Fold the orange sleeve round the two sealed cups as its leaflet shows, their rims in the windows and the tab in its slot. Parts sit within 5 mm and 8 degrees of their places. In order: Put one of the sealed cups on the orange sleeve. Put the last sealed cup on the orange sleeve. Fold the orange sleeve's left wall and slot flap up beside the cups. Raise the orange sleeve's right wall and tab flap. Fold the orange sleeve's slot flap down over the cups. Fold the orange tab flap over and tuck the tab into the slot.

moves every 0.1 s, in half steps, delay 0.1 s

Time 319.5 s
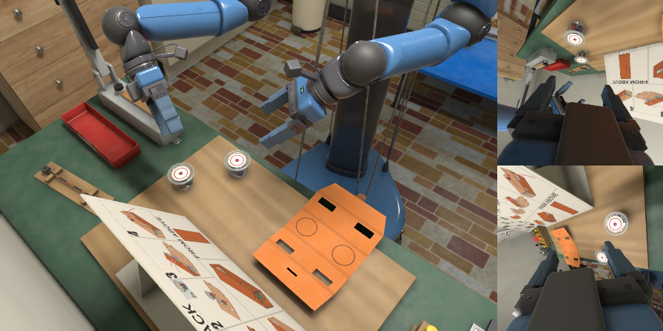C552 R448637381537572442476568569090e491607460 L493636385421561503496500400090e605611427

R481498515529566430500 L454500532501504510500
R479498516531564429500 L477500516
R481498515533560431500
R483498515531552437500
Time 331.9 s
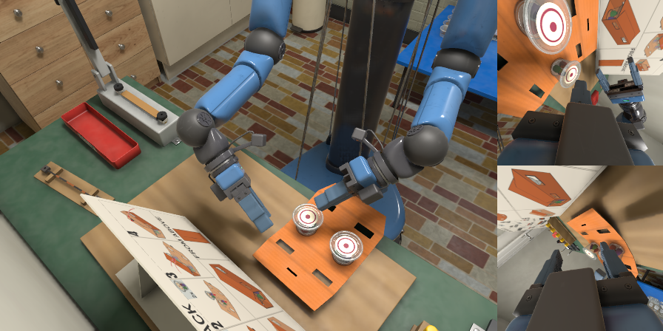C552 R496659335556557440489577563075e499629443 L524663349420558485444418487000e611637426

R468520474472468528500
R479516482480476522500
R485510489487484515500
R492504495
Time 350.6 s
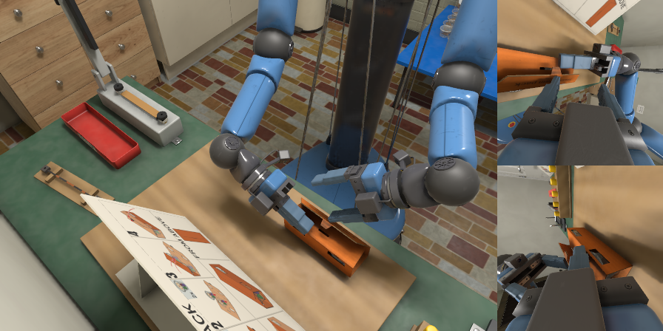C552 R519667337570541442455589510000e505631445 L526653347423558527462424553075e602631403

L507492508
hold
L500500500500502500500
hold
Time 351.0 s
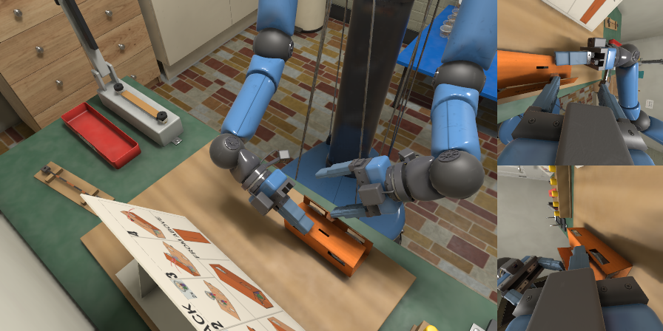C552 R519667337570541442455589510000e505631445 L527652349423557527466427559075e603632405

L500500500500500500500
L500502498502498500500
L498504496508494497500
L496508494516488495500
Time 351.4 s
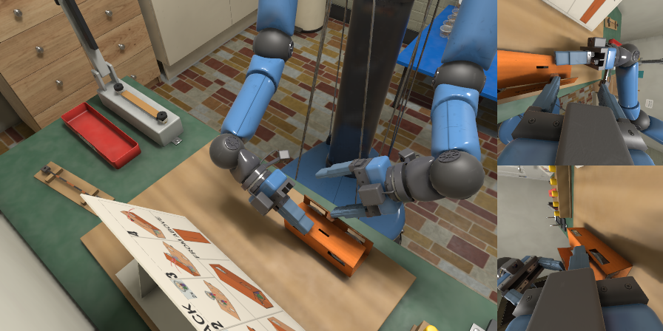C552 R519667337570541442455589510000e505631445 L527652348423557527466426558075e603632405

L493512490519484493500
L491514489521484492500
L489514485519486493500
L487514483516490495500
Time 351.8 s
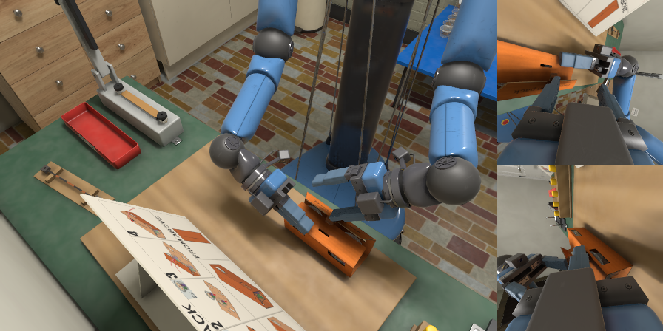C552 R519667337570541442455589510000e505631445 L526654346423557527456421543075e602631404

L483514481512492495500
L483514481508494495500
L489510487504496498500
L498504496502498500500
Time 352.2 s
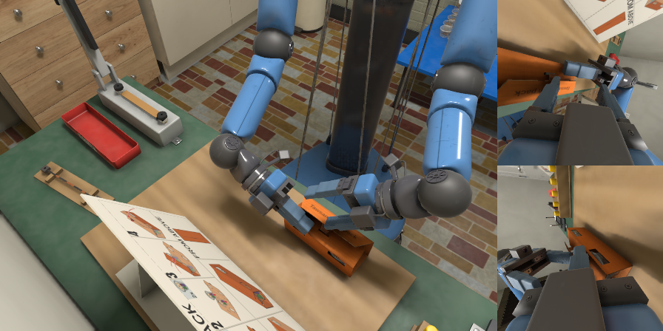C552 R519667337570541442455589510000e505631445 L522657342423558527452420535075e600629399

hold
hold
hold
L500508498510494497500
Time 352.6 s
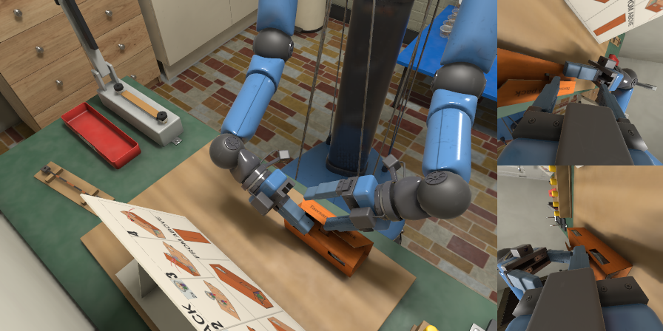C552 R519667337570541442455589510000e505631445 L522657342423558527452419534075e600629399

L502514498516488495500
L502512498512490495500
R500504500 L500506500504498500500
L500502504490508503500
